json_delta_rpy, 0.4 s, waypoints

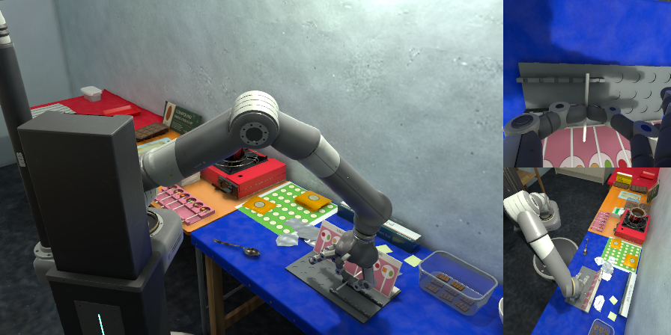R 187 -572 51, 10 12 -99, 61 77 16, 0, tips 0 -13 158, 30 113 166, 0 8 160, -30 116 164. Base. Camera -798 -481 917, 87 17 -46, 18 -98 -1

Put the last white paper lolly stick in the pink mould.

{"arm": {"position": {"x": 6.8, "y": 12.7, "z": 6.2}, "thumb": {"thumb_x": 0.0, "thumb_y": 1.0, "thumb_z": -0.7}, "index": {"index_x": 0.0, "index_y": 1.1, "index_z": -0.7}, "middle": {"middle_x": 0.0, "middle_y": -1.6, "middle_z": -1.2}, "ring": {"ring_x": 0.0, "ring_y": -2.5, "ring_z": 1.8}}, "base": {"forward": 0.0, "left": -0.1, "turn_left": 0.0}}
